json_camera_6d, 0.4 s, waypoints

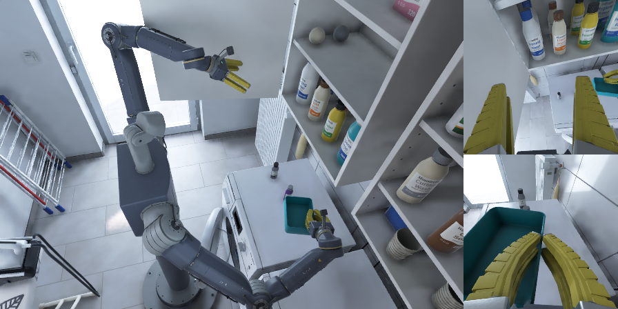R 379 277 1322, -4 -37 93, 100 6 6, 2. L 52 -324 1186, 82 15 55, 22 81 -54, 110. Camera 1343, 2 -67 -74
{"right": {"position": [0.379, 0.277, 1.322], "rotation": [0.075, -0.928, -0.366, 0.996, 0.056, 0.062], "gripper": 0.002}, "left": {"position": [0.052, -0.324, 1.186], "rotation": [0.532, -0.563, -0.632, 0.217, 0.812, -0.541], "gripper": 0.110}}

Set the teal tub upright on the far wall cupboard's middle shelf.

{"right": {"position": [0.320, 0.182, 1.220], "rotation": [0.142, -0.918, -0.369, 0.985, 0.168, -0.038], "gripper": 0.000}, "left": {"position": [0.052, -0.324, 1.185], "rotation": [0.531, -0.564, -0.632, 0.218, 0.812, -0.541], "gripper": 0.110}}
